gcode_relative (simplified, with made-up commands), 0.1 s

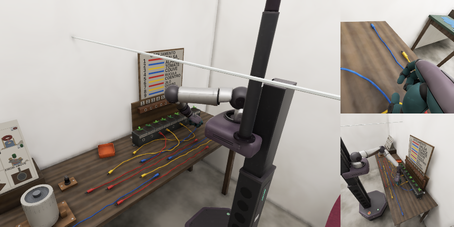R 489 -215 73, 18 -23 -96, -80 -60 -1, 11, tips 18 29 106, 18 65 108, 7 44 74, -10 40 66, -21 39 59. Base. Camera -372 907 834, 65 -63 -43, -69 -72 3

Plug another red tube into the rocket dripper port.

G91 G1 X-12.3 Y16.3 Z-4.8 A-0.2 B-0.1 C-6.1 S11.0
